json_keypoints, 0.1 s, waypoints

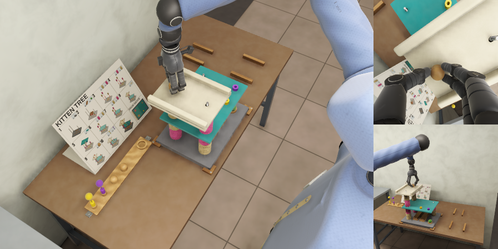R 781 -207 380, -1 0 -100, -90 44 1, 22, tips 0 -22 175, 15 21 177, -15 25 178. Base. Camera 112 474 1501, 37 -42 -83, -76 -65 -1
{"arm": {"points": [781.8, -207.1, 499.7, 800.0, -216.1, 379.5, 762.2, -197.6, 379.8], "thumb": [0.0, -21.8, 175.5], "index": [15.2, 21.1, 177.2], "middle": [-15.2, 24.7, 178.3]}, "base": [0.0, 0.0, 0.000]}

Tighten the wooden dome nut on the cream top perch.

{"arm": {"points": [781.4, -206.8, 500.3, 789.1, -216.3, 380.2, 772.4, -196.0, 380.4], "thumb": [0.0, -14.7, 172.5], "index": [15.2, 15.9, 175.3], "middle": [-15.2, 13.9, 175.4]}, "base": [0.1, 0.1, 0.001]}
